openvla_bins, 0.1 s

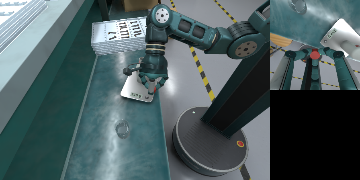R 67 -7 545, 4 63 77, 18 -77 62, 23, tips 0 -19 152, 17 10 151, -18 10 152. Camera 584, -4 -63 -77

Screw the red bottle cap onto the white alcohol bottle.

128 123 122 128 128 128 14 128 128 128 128 128 128 128 128 128
